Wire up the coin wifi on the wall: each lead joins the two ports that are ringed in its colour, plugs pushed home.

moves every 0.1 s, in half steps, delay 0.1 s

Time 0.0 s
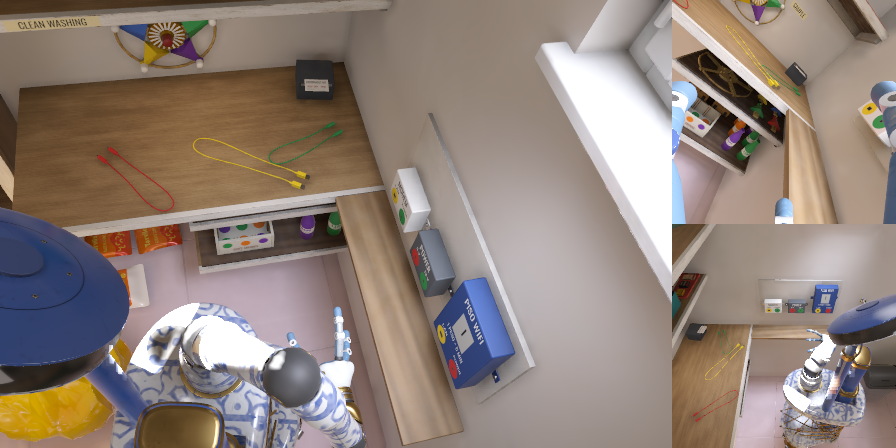C558 R523810367479507597594475522142t500418647i571541647m429541647e503732317

hold
B502505500
B507517500
B513531500
B517539500
B515536500
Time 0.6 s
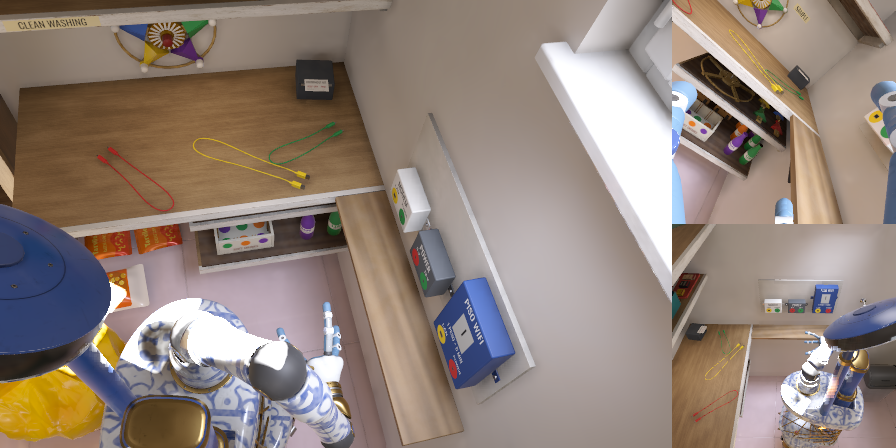C558 R514810371479507597594475522142t500418647i571541647m429541647e497732319

B511526500
hold
hold
hold
hold
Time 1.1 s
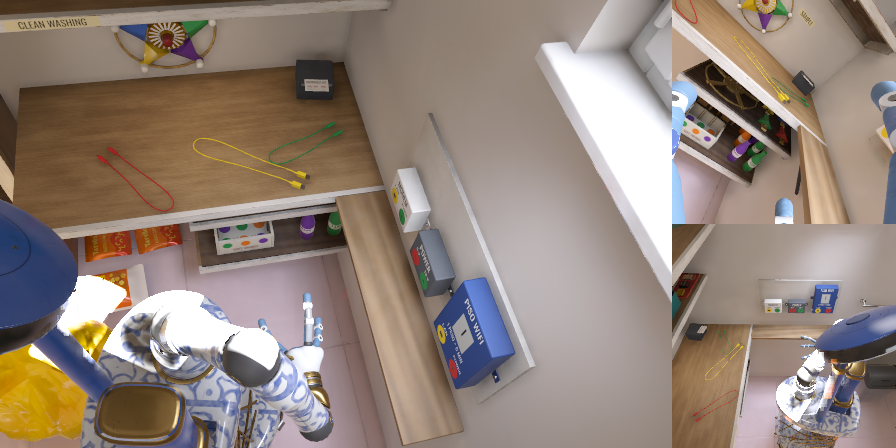C558 R506810374479507598594476522142t500418647i571541647m429541647e486732324

hold
hold
Rt500502500i497498500m503498500
Rt500507501i491495502m509495502
Rt500527506i474485506m526485506
Rt500543506i471483505m529483505
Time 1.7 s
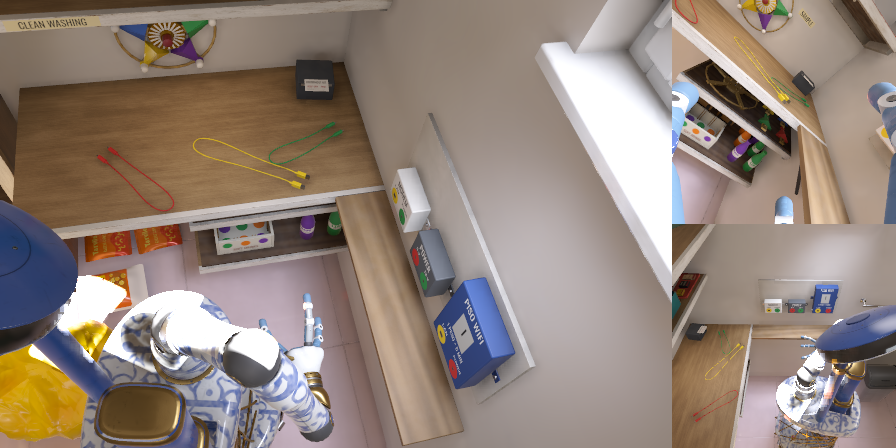C558 R506810375479507597594475522140t500421647i567539647m433539647e486732324

Rt500545502i471483502m529483502
Rt500547491i471483497m529483497
Rt500547481i476486495m524486495
Rt500543471i484491495
Rt500535464
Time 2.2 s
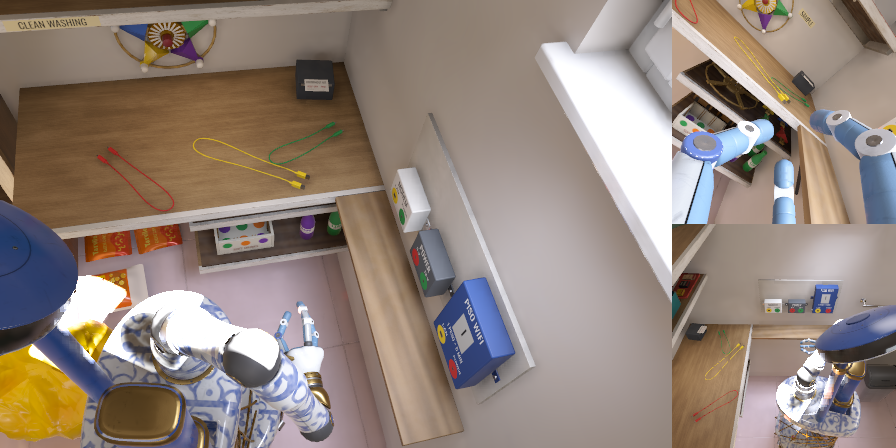C558 R506810375479507597594475522029t500490644i525514650m475514650e486732324

Rt500524470
hold
Rt500505490m501500499
R500500502498498500500t500501495
R501502515495490495500t500499496
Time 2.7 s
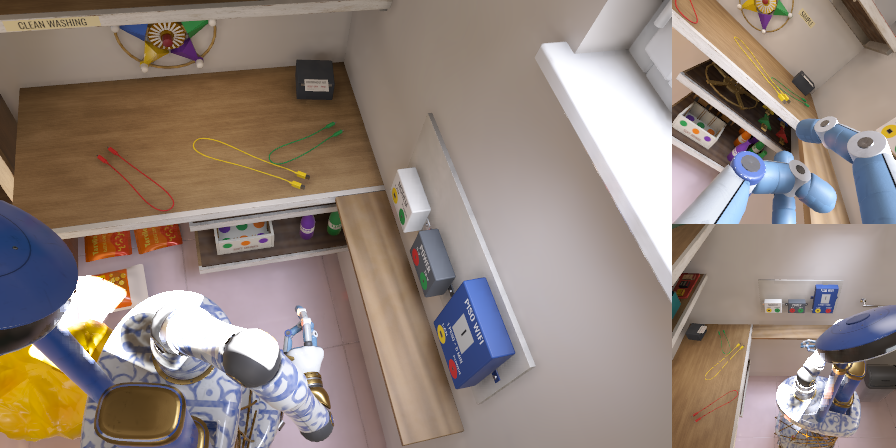C558 R506810375479507597594475522030t500528605i517510647m483510647e486732324

R503506530490480491500t500499497
R505508547485468486500t500499497
R507510557480458483500
R507512564476452480500
R506512567474452479500
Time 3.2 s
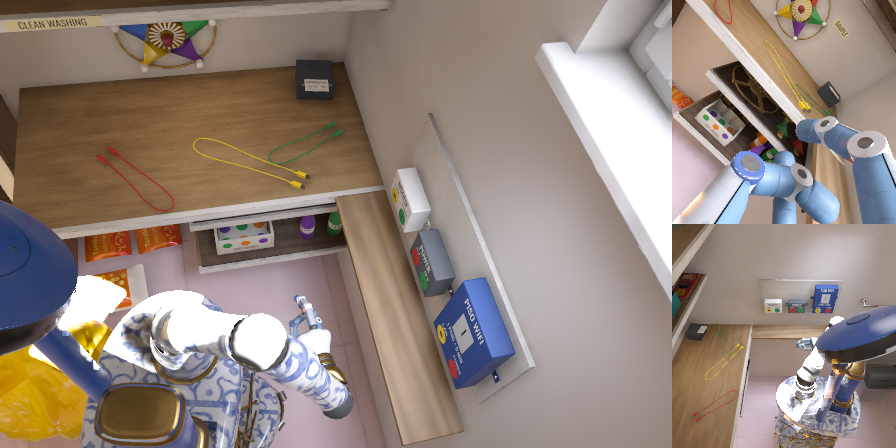C558 R506812383459520589584470545029t500527599i517510647m484510646e489730332

R504512569474452479500
R504510569477452478500
R504510567477452478500t500500501
R504512569475452477500
R502512568474452479500t500501502
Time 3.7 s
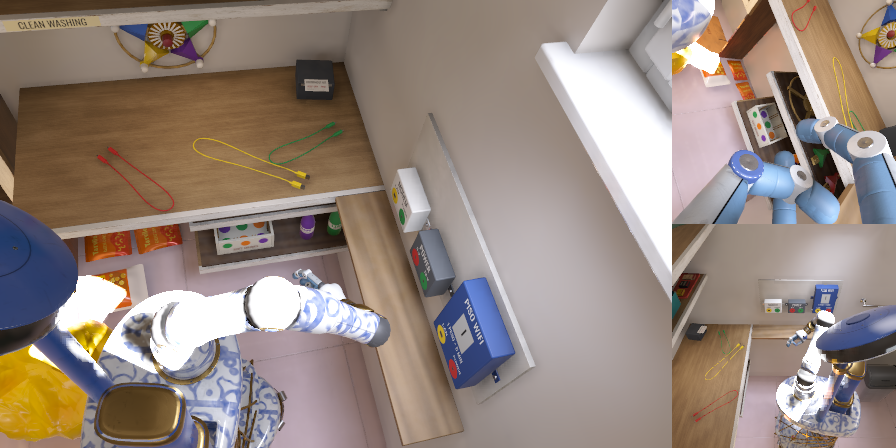C558 R507816399432547557549472582029t500527599i517510647m484510646e493729349

R501512570476452480500t500501502
R501514570476452480500t500501502
R502514568477452478500
R500514568477452478500
R499514570477452478500
